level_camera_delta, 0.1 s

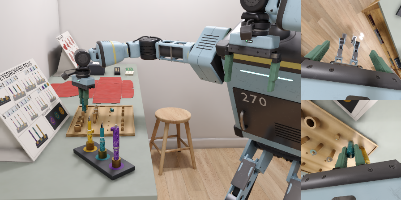R -296 465 1322, 0 100 -1, -76 0 65, 19. L 259 200 757, 0 100 0, -71 0 71, 110. Base. Camera 526, 1 32 95, 100 -2 0

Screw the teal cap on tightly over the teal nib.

R500495500500500500496 B500500500
